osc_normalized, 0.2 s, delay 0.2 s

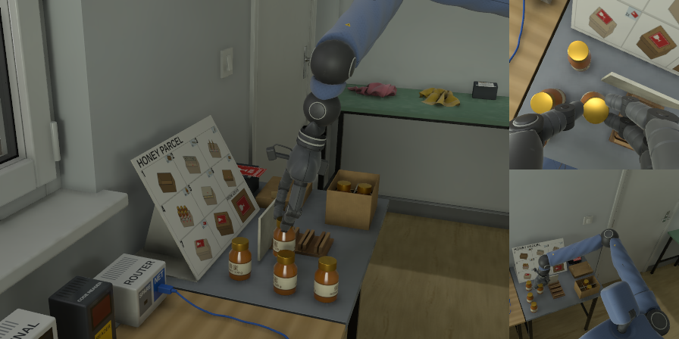R 760 184 131, 25 5 -97, 41 -91 6, 28, tips 0 -25 176, 15 25 178, -15 26 178. Base. Camera 349 1289 661, 38 -86 -33, -91 -41 2

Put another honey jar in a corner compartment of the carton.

[-0.021, -0.162, 0.195, 0.006, -0.006, 0.099, 0.83, 0.000, 0.000, 0.000, 0.000, 0.000, 0.000, 0.000, 0.000, 0.000, 0.000, 0.000, 0.000]
